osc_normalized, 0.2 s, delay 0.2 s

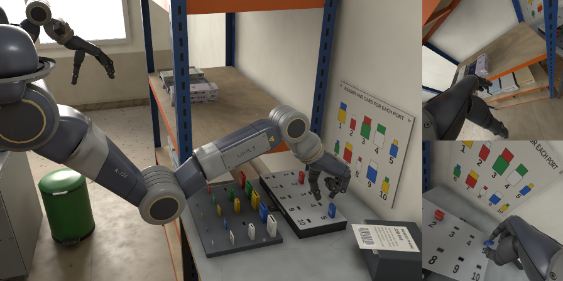R 672 -311 76, 2 0 -100, 94 -35 2, 9, tips 15 30 124, 16 64 126, 6 44 71, -10 41 62, -22 40 57. L 327 354 259, 0 0 -100, -100 0 0, 96, tips 15 12 123, 21 -106 124, 4 -106 125, -13 -107 122, -28 -104 102. Base. Camera 66 -790 583, 46 77 -44, 85 -52 -2

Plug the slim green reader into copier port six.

[-0.160, 0.220, -0.001, -0.001, 0.001, 0.016, 0.80, 0.000, 0.000, 0.000, 0.000, 0.000, 0.000, -0.001, -0.002, 0.006, 0.000, 0.000, 0.008, 0.000, 0.001, 0.007, 0.000, 0.000, 0.000, 0.000, 0.000, 0.000, -1.00, 0.000, 0.000, 0.000, 0.000, 0.000, 0.000, 0.000, 0.000, 0.000, 0.000, 0.000, 0.000, 0.000, 0.000, 0.000, 0.000, 0.000, 0.000]
